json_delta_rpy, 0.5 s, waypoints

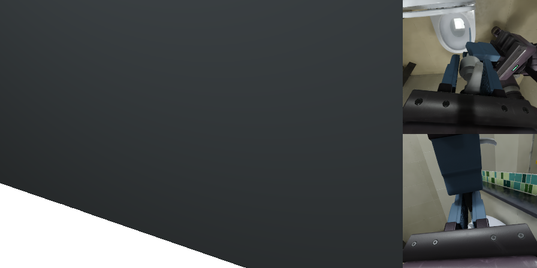R 623 -197 141, 89 35 29, 37 -93 1, 11. L 627 -194 180, -1 1 -100, -87 -50 0, 33. Camera 1535 -676 911, -80 24 -55, 32 95 -5

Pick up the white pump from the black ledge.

{"right": {"position": {"x": -0.2, "y": 0.9, "z": -0.4}, "rotation": {"roll": 0.1, "pitch": 0.0, "yaw": -0.5}, "grip": 0.36}, "left": {"grip": 0.00}}
